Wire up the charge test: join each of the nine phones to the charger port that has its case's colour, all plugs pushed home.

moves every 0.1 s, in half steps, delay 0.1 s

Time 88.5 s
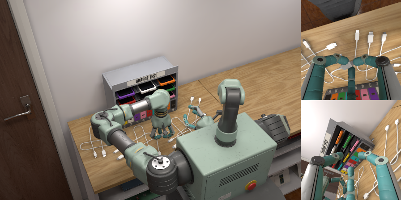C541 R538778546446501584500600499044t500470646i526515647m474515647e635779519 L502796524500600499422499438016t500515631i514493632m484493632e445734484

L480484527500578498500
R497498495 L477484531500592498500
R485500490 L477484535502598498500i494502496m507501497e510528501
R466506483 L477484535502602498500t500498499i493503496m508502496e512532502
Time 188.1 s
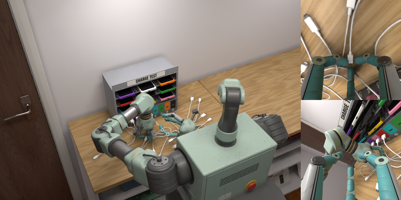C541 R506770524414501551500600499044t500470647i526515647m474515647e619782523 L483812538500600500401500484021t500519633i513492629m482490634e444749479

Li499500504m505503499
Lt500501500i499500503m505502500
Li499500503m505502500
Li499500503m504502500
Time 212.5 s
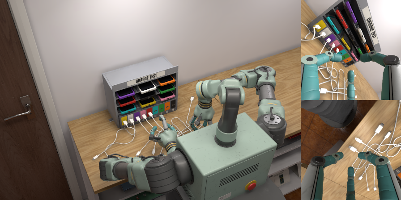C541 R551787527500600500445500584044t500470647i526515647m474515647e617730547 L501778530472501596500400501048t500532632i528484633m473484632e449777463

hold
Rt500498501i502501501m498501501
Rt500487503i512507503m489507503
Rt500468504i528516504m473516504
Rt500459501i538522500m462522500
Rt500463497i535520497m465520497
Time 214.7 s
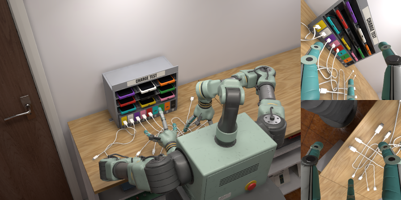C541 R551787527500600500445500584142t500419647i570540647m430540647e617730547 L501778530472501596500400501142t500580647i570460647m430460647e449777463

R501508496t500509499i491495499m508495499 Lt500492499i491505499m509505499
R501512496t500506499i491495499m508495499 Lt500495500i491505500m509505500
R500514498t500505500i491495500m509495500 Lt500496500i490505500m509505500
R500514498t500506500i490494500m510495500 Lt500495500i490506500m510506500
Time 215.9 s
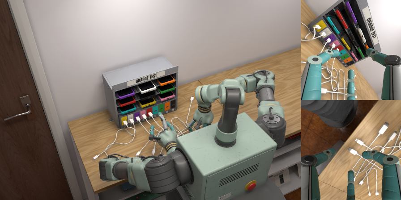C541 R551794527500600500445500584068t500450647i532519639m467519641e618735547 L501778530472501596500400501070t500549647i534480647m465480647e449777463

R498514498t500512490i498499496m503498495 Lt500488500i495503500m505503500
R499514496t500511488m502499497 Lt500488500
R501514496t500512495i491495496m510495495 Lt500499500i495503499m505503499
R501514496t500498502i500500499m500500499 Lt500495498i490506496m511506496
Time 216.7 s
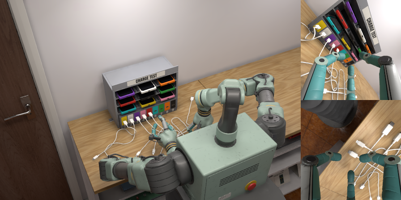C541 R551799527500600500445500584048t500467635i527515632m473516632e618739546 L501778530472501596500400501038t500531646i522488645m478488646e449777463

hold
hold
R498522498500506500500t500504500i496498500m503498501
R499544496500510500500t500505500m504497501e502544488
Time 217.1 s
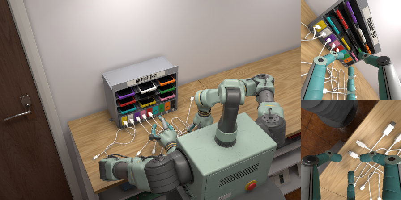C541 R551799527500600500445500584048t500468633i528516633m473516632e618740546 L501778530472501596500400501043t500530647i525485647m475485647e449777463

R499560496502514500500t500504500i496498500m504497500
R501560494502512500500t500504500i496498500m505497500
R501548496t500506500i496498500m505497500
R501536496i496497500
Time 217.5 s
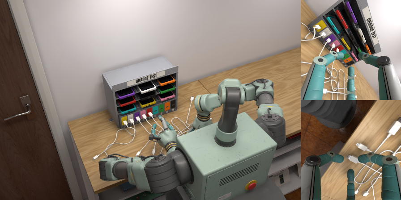C541 R551807527500600500450500587038t500473633i523514633m477513633e618746544 L501778530472501596500400501044t500530647i525485647m474485647e449777463

R498524498i496497500m505497500
R498514498t500503500i496497500m505497500
Rt500503500i496498500m505497500
Rt500503500i496498500m505497500
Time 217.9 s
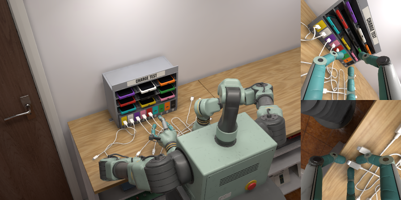C541 R550812527500600500452500587027t500478633i519510632m482510633e618750543 L501778530472501596500400501044t500530647i525485647m474485647e449777463

Rt500504500i496498501m505497500
Rt500504499i496498500m505497499
Rt500504500i500501500m501500499
Rt500501499i497498498m504498497
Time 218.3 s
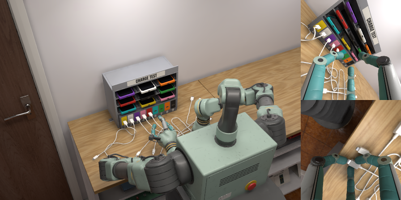C541 R550812527499600500452499588020t500482633i517509633m486507634e619750542 L501778530472501596500400501044t500530647i525485647m474485647e449777463

Rt500503497i494496495m507496494
Rt500505496i491494494m510494493
Ri491495495m510495494
Rm510497494
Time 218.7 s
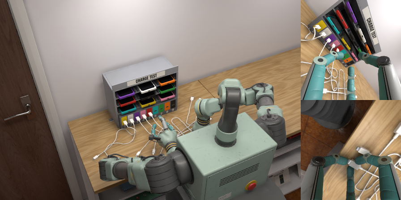C541 R550812527499600500452499588018t500483632i517509632m486506632e619750542 L501778530472501596500400501044t500530647i525485647m474485647e449777463

hold
Rt500502499m510499495
hold
R503498496
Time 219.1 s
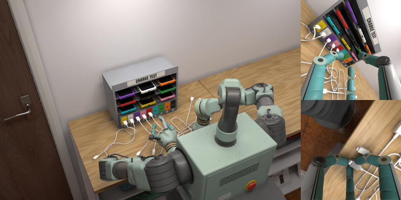C541 R550812527499600500452499588016t500485631i517509632m487505632e619750542 L501778530472501596500400501044t500530647i525485647m474485647e449777463

R503488496m511500494
R503470496498498498500
R500446498500494498500t500501499i491497495m510501495
R494434501500480500500t500499500i491498496m508501496
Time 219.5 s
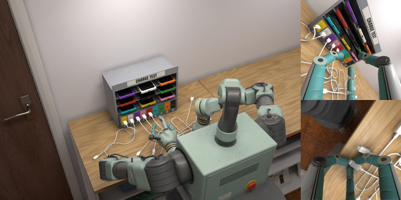C541 R551811527500600500452500587016t500485631i517508632m487505632e619749543 L501778530472501596500400501044t500530647i525485647m474485647e449777463

R489436507500460500500
R480448513500436500500t500500499i493498497m506498496e480480509
R475462519500416500500i494499497m505499496e477494507
R471474520500404500500i493498496m506498496e473506504
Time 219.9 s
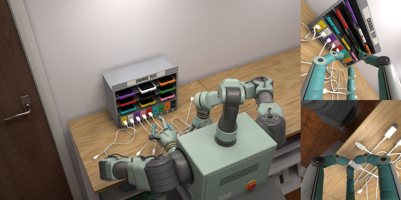C541 R549802528500600500437500578017t500484631i517508632m487505632e617743545 L501778530472501596500400501044t500530647i525485647m474485647e449777463

R473482518500412500500t500502499i492498496m508498495e475510503
R482488512500442500500i491497496m509498495e482512499
Rt500503498i491497495
Rt500502500i493498497m508499496
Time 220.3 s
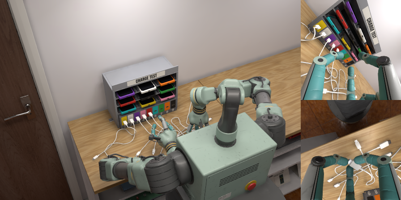C541 R545799531500600499409500542016t500484630i517508632m487505632e614743546 L501778530472501596500400501044t500530647i525485647m474485647e449777463

Rt500501500m507499496
hold
hold
R496494501500490500500t500501499
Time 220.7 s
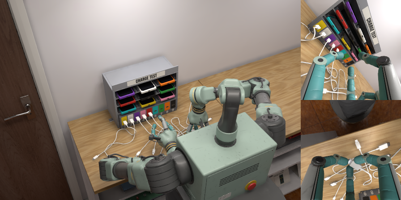C541 R545799531500600499407500538016t500485631i517508632m487505632e613744545 L501778530472501596500400501044t500530647i525485647m474485647e449777463

R491492507500476500500
R484488516500452500500
R474484525500430500500
R467482534500410500500e468516499
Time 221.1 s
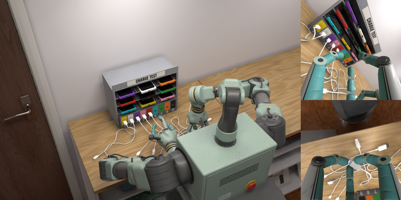C541 R544798533500600499404500528016t500484631i517507632m487505632e612744546 L501778530472501596500400501044t500530647i525485647m474485647e449777463

R462482537500398500500i494498497e462522499
R460482541502392500500t500502499i493498496m508499496e458528496
R460482541502390500500i492497495m509499495
R460482541502390502500t500503498i491497495m510498494
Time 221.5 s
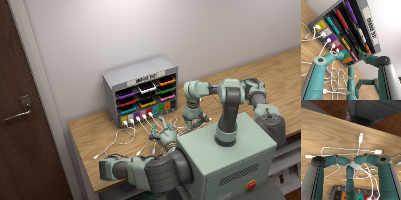C541 R538796538500600499403500477016t500484631i517507632m487505632e607746546 L501778530472501596500400501044t500530647i525485647m474485647e449777463

R460480541500388502500 L502498498
R460482541500388500500e449524493 L514502504
R460482539500388500500e443524492 L531510510
R460482539502388500500e445520492 L559522523
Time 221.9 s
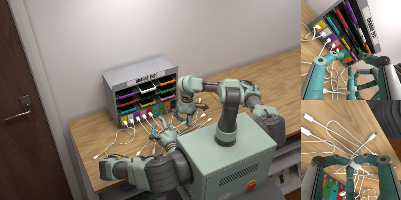C541 R532793545500600499433499426016t500485631i517507632m487505632e600749545 L501778530472501596500400501044t500530647i525485647m474485647e449777464

R462482541502388502500e448506497 L584534534
R462482539500392502500e454492499 L603540543
R464482537500398502500e454490499 L609542546
R472484528502418500500e462490499 L594536538
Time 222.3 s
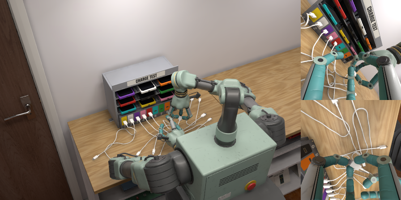C541 R526791552500600499487499401016t500485631i517507632m487505632e592751544 L512783535471500596500400500044t500530647i526485647m474485647e460782468

R479488521502438500500e472490500 L571526526
R486492510502464500500 L542514514
Ri489499494
Rt500500501i490500495m508497495
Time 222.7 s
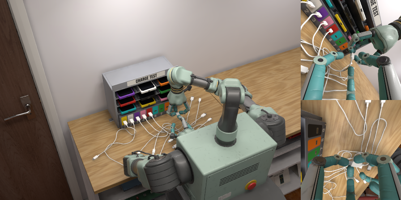C541 R522789556500600499525499403015t500486630i518506632m487506632e588749544 L525788540471500596500400500043t500530647i526485647m475485647e473784473

Rt500499501i492500496m507498496
Rm507499496
hold
Rm507501496 Lt500498500i499500500m501501500
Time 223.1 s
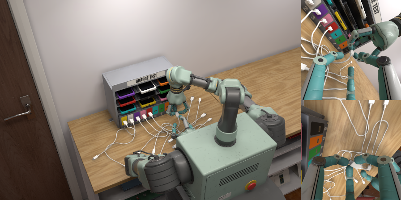C541 R521789557500600499528499404016t500485630i517508632m487504632e587749545 L526789540471501596500400501044t500530647i526485647m474485647e474784473

Rm507500497 L495500507504506501500t500494500i496502500m505503500
L489504523512514502500
L482508538518520505500t500494500i496503500m505503500
Rt500499500i495498497m506500497 L481508546518522505500t500494500i496503500m505503500
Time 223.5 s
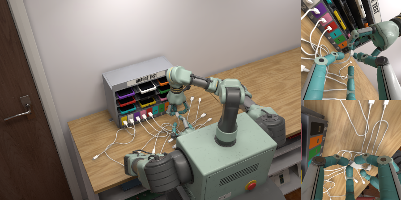C541 R521789557500600499528499404016t500485630i517508632m487504632e588749544 L526789542474499597500400499036t500526647i523487647m478487647e472783474

Rt500499501i496499498m505501498 L484504544514518504500t500494500i496503500m505503500
L489498537t500494500i496502500m505503500
Rm505501497 L492496525t500494500i495502500m505503500
Rt500501499i494498497m506500497 L496496516t500494500i495502500m505503500
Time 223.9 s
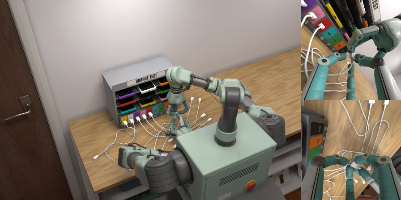C541 R521789557500600499528499404017t500484631i517508632m487504632e588749544 L523790549484490598501400490024t500519647i519490647m483490647e467776478

Rt500502499i493497496m507499496 L499496508t500494500i495503500m505503500
Rt500501499i494498497 Lt500500499i495503500m505503500
Ri493498496m507500496 Li495503500m501501500
Lt500501499i495503500
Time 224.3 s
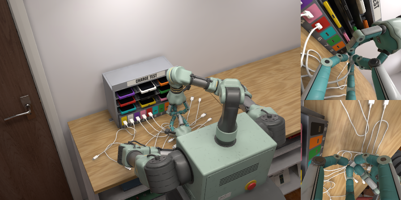C541 R521789557500600499528499404016t500485631i517508632m487504632e588749545 L523790551484490598502401490013t500514647i513492647m487493648e467774479

Lt500494498i495503497m507504496
Lt500478489i478513483m525515482
L498498498500498498500t500471482i469518472m534520471
L499498496t500472482i471519474m530520473
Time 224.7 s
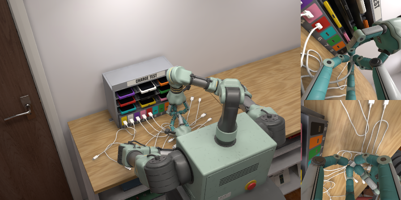C541 R521789557500600499528499404016t500485631i517508632m487504632e588749545 L523790551484490598501401490008t500514646i509493646m491494646e467774479

Lt500471480i474518475m528519473
Ri494499497m506500497 L499498496500500500500t500471481i473518475
Ri493498497 Lt500470479i471519472m530520470
Rt500501500i493498496m508499496 Lt500467476i468521466m533522464
Rt500502499i492497495m509499495 Lt500465472i466523461m535523459
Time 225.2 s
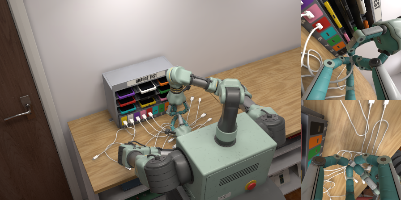C541 R521789557500600499528499404016t500485630i517508632m487504632e588749544 L523790551484490598501401490003t500513646i505494644m495494644e467775479

Ri491496494m509498494 Lt500465473
Li466523462
R500492498i495498497m505499497
R500484502t500499500i500500501m500500501
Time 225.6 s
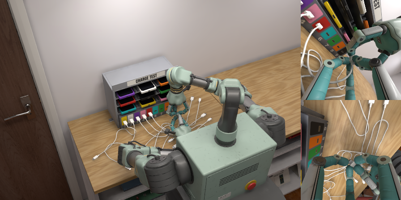C541 R521789557500600499528499404015t500486630i517508633m487504632e588749544 L523790551484490598501401490003t500512646i505494643m496494644e467775479

R509474509t500498500i501501500m499501500 L496500499498498500500
R523462520t500496501i503502500m497502500 L492504503494494499500
R544464529500506500500t500495500i504503500m497502499 L480510511488484496500
R564472533500518500500t500488501i510506500m488509500 L469518520480474495500
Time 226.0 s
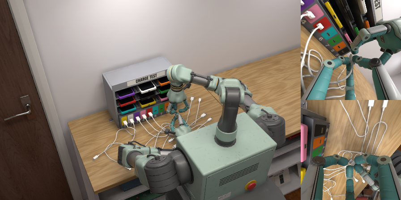C541 R522786558500600499528499404018t500484630i517508633m486505633e588746545 L522790551483491598501400491003t500512645i505494643m496494644e467775479

R572488533500536500500t500486502i510506500m487510500 L457526530475466492500
R569508528500560500500t500489503i507505500m490509500 L452532540473464492500
R558524520500576500500t500494501e553510497 L451534546477470493500
R546532515500586500500e543514496 L456530550482478495500
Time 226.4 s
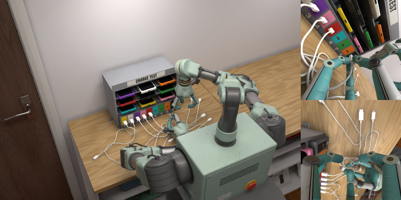C541 R533784564500600499512499401044t500470632i527514633m474514632e598743547 L516794556468503595498400503003t500512645i505494643m496494644e470778478

R535532511502580500500e533516495 L463524547
R525524508502564500500 L474514539
R516516504502544500500 L484508526
hold
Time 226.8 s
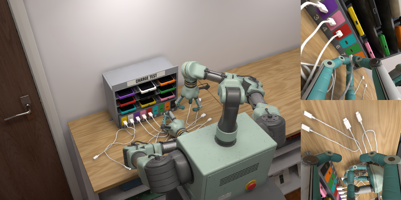C541 R539789566500600500469500405048t500468632i527516633m472516632e605745546 L510800564459511591496401510003t500512645i505494643m496494644e472777480

hold
hold
hold
hold
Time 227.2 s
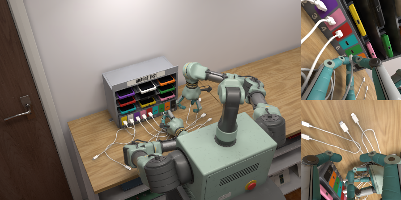C541 R540790567500600500460500409048t500468632i527516633m472516632e606745546 L509800566459511591496401510003t500512645i505494643m496494644e473776481

hold
R499496496 L495498507498498500500
L490496517
L487496522
L487496522
L489498519
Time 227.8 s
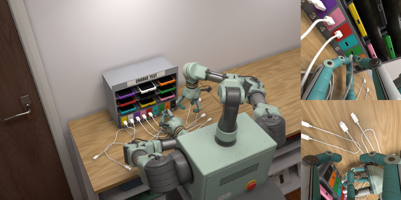C541 R540790567500600500460500408048t500468632i527516633m472516632e606745546 L508800568458512590496401511003t500512645i505494643m496494644e473775482

L492496517
L490496517e502482514
L489496519e502480514
L485498522e502480514
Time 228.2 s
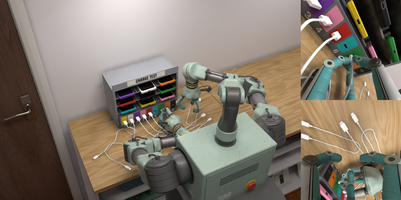C541 R540790566500600500460500408048t500468632i527516633m472516632e606745546 L506800571458512590496401511003t500512645i505494643m496494644e473773483

L482498526e502480514
L477498531
L475498535
L475498533i467523462
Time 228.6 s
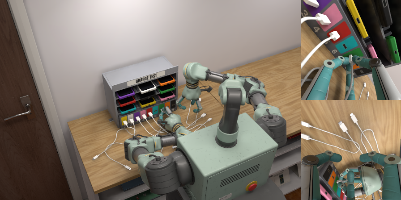C541 R540790566499600500460500408048t500468632i527516633m472516632e606745546 L506800572459512590495401511003t500511645i505493643m496493644e473771484

Lt500467475m534525460
L483498520
L488498512502498502500m534525460
L491498505
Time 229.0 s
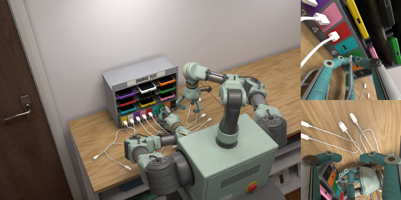C541 R540790566499600500460500408048t500468632i528516633m472516632e606745546 L505800573459512590495401511003t500510644i505492643m496493644e473770485

L494498501
L494498501
hold
hold
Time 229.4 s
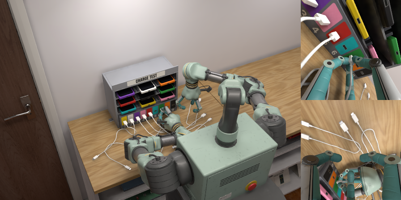C541 R540790567500600500460500408048t500468632i528516633m472516632e606745546 L505800573459511590496401510003t500511644i505493643m496493644e473771484

hold
R510502503500506500500 L494496501t500473481i471521470m530521468
R525508510500516500500 L497496495t500501498i497506495m504506494
R549520521500530500500 L503492482t500537504i535484505m466484505
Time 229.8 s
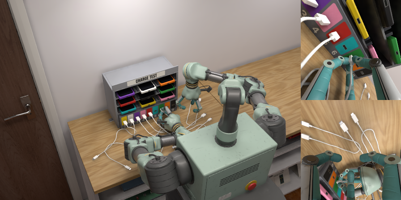C541 R540790567499600500459500409048t500468632i527516633m472516632e606745546 L505800573459511590496401510003t500511644i505493643m496493644e473772484

R572528531500544500500 L511484467498498498500t500545503i549475503m452476503
R590534537500552500500 L525474441491500495500t500550500i549475502m450475502
R594534538500554500500 L533468422479500489500t500526498i528485498m470485498
R580530532500546500500 L540462407468500483500t500510498i510495498m488494498e487524476
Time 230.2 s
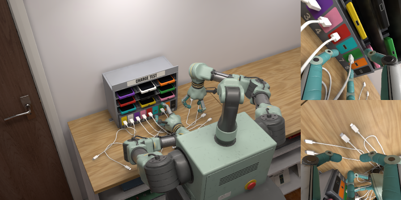C541 R550795571499600500442500418048t500468632i527516633m472516632e614746545 L507799569458512590495401512087t500553648i544474648m457474649e472773483

R559520525500534498500 L540456403458504480500t500501500e494528475
R535512513500520498500 L536454404464514481500t500499500e480520473
L527452409478528487500
L516452415499542492500
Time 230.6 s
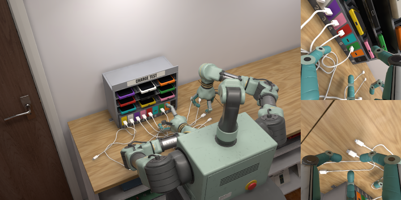C541 R561799576500600500426500433048t500468632i527516633m472516632e622748542 L513794555462533586486406530110t500563646i554469646m445469647e470778478

L512452419517552496500
L507454422530556500500
L505456424538556503500
L504458428542552504500
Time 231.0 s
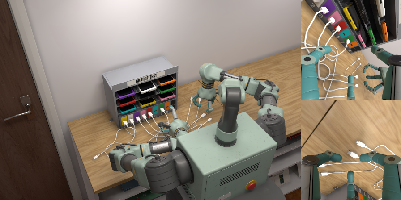C541 R561799576500600500425500434048t500468632i527516633m472516632e623748542 L516786543486531594491405530110t500563646i554469646m445469647e456773474

L506462432544548506500
L506468444538538505500
L504476458528528504500
L502484474518516503500
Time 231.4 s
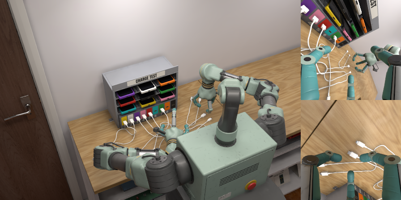C541 R561799576500600500425500434048t500468632i527516633m472516632e623748542 L518780532511509599499400509110t500563646i554469646m445469647e443765469

hold
hold
hold
hold
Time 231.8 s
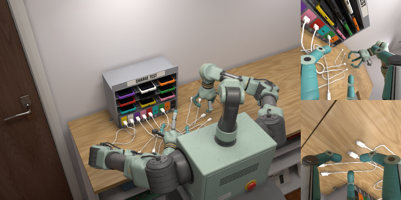C541 R561799576500600500425500434048t500468632i527516633m472516632e623748542 L518778529518501598501400501110t500563646i554469646m445469647e440762467

hold
R498520498t500505500i495498500m504498500e491524495
R498542500
R500560498500502500500t500504500i495498500m504498500
R500558500t500506500i496497500m504498500
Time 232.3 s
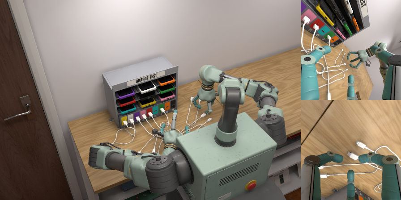C541 R561803576500600500425500434040t500472632i524514633m475514632e622750542 L518778529518501598501400501110t500563646i554469646m445469647e440762467

R500548498i496497500m504498500
R498536498i496497500m504498500
R498522498t500503500i495497500m504498500
R500514498t500503500i495497500m504498500
